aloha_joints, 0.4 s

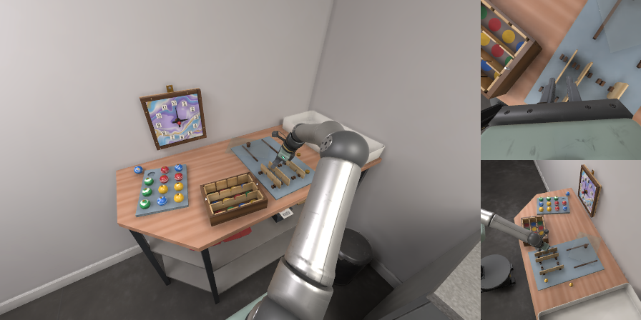R joints 62 50 30 75 2 55 -82, 563 -380 107, 33 26 -91, 62 -78 0, 22. Torso joints 530. Camera 9 109 704, 69 -37 -62, -47 -88 0
[1.076, 0.873, 0.523, 1.308, 0.040, 0.962, -1.431, 0.20, 0.530]

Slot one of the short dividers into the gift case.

[0.977, 0.907, 0.359, 1.148, -0.004, 0.990, -1.160, 0.20, 0.530]
